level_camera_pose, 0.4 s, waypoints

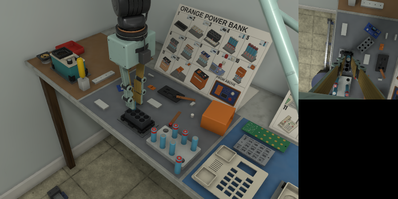R -43 557 675, 1 100 0, 68 -1 73, 26. Camera 643, 1 64 77, 100 -1 0
R489639419501600500568499573026

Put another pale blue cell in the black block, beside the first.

R489637418
